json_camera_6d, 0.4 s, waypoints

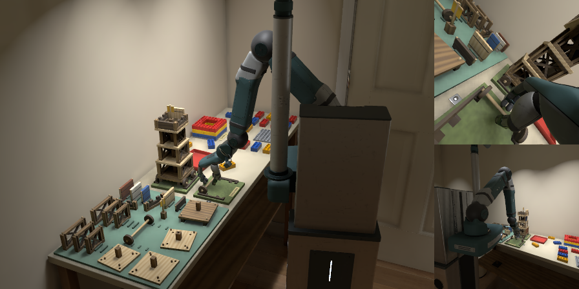R -30 143 1748, 4 85 52, -93 -16 33, 19, tips 15 30 125, 21 64 125, 4 64 125. Base. Camera 931, -3 -90 -44
{"arm": {"position": [-0.030, 0.143, 1.748], "rotation": [-0.367, 0.494, -0.788, -0.929, -0.163, 0.331], "gripper": 0.019, "thumb": [0.015, 0.030, 0.125], "index": [0.021, 0.064, 0.125], "middle": [0.004, 0.064, 0.125]}, "base": [0.000, 0.000, 0.000]}

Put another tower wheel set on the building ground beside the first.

{"arm": {"position": [-0.030, 0.128, 1.741], "rotation": [-0.367, 0.494, -0.788, -0.930, -0.162, 0.331], "gripper": 0.020, "thumb": [0.015, 0.029, 0.125], "index": [0.021, 0.064, 0.125], "middle": [0.004, 0.064, 0.125]}, "base": [0.000, 0.000, 0.000]}
